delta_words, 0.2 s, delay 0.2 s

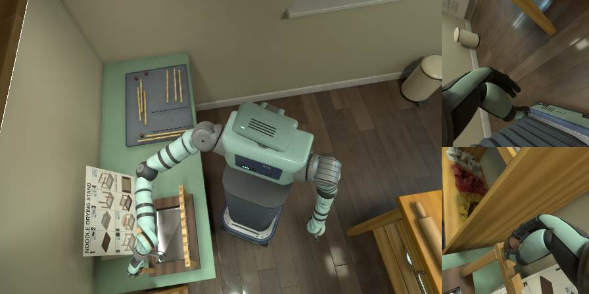R -419 1247 14, -9 99 -13, -66 -16 -73, 14, tips 12 27 103, 19 54 107, 3 54 105. L 420 1745 283, -39 92 10, -80 -28 -53, 30, tips 13 -18 104, 17 -61 105, 3 -60 105. Base. Camera 2300, -6 91 41, 100 6 0

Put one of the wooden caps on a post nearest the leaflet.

R left 1 down 12 close 14t502511496i499489497m500500499 L right 0 close 1t500500500
